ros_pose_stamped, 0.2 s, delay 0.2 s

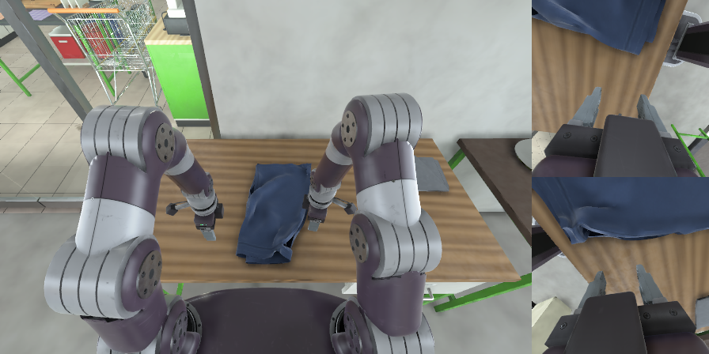R 397 -160 344, 3 -3 -100, 97 -24 4, 57. L 364 168 358, 0 1 -100, -100 0 0, 66. Base. Head 0 52. Camera 18 0 1048, 62 0 -79, 0 -100 0
right_pose: {position: {x: 0.3975, y: -0.1601, z: 0.3436}, orientation: {x: 0.788, y: 0.615, z: 0.002, w: 0.023}}
right_gripper: {position: 0.0565}
left_pose: {position: {x: 0.3637, y: 0.1683, z: 0.3583}, orientation: {x: -0.706, y: 0.708, z: 0.001, w: 0.004}}
left_gripper: {position: 0.0659}
base: {forward: 0.0000, left: 0.0000, turn_left: 0.000}
head: {pan: -0.001, tilt: 0.902}

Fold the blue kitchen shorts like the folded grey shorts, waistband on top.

right_pose: {position: {x: 0.3564, y: -0.1066, z: 0.3212}, orientation: {x: 0.736, y: 0.677, z: -0.002, w: 0.008}}
left_pose: {position: {x: 0.3484, y: 0.1353, z: 0.3422}, orientation: {x: -0.708, y: 0.707, z: -0.002, w: 0.002}}
base: {forward: 0.0000, left: 0.0003, turn_left: -0.001}
